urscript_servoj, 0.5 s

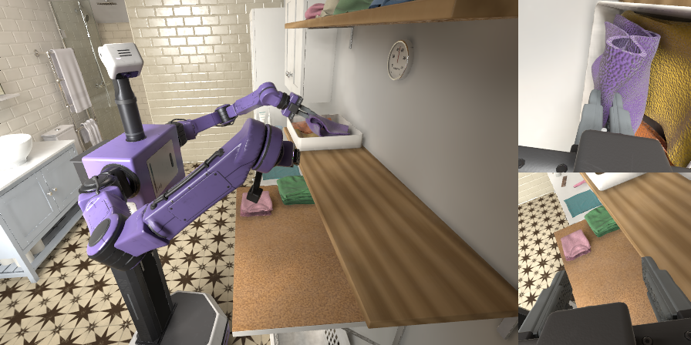R joints 97 52 121 69 -11 -111 -12, 562 -237 1375, 11 86 -50, 99 -13 0, 80. L joints 96 56 110 98 23 88 115, 671 313 1320, 87 16 -47, -46 -9 -88, 10. Torso joints 835. Base. Camera 597 -817 1647, -12 87 -47, 99 12 -3
servoj([1.6924, 0.9068, 2.1135, 1.2054, -0.1861, -1.9416, -0.2172]) # right
rq_move(39) # right
servoj([1.6699, 0.9793, 1.9234, 1.7170, 0.3959, 1.5419, 2.0084]) # left
rq_move(228) # left
set_torso([0.835])
set_base([0.000, 0.000, 0.0000])

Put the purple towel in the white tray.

servoj([1.6791, 1.0105, 1.8980, 1.7673, 0.4706, 1.6564, 1.9678]) # left
rq_move(234) # left
